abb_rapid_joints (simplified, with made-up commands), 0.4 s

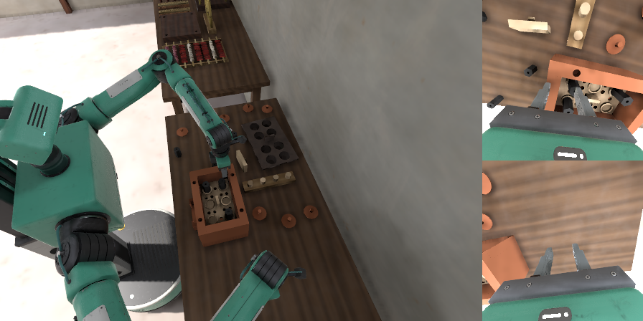R joints 123 78 -120 106 -83 90 -143, 504 -490 926, 0 1 -100, -18 -98 -1, 40. L joints 107 13 -104 96 106 -78 72, 540 -37 916, 0 -1 -100, -12 -99 1, 50. Torso joints 525. Base. Camera 393 -575 1788, 22 52 -83, 92 -39 0
T_ROB_R: MoveAbsJ [122.9,77.8,-120.0,106.3,-82.9,90.0,-143.1], v10, fine, tool0;
T_ROB_R: g_MoveTo 40.1;
T_ROB_L: MoveAbsJ [107.0,12.9,-104.4,95.7,105.8,-77.7,71.9], v10, fine, tool0;
T_ROB_L: g_MoveTo 50.0;
Set_torso [525.5];
Set_base [0.0,0.0,0.0];

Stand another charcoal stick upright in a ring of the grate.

T_ROB_R: MoveAbsJ [122.9,77.8,-120.0,106.2,-82.9,90.0,-143.1], v10, fine, tool0;
T_ROB_L: MoveAbsJ [106.2,22.2,-106.9,94.0,104.0,-78.3,68.1], v300, fine, tool0;
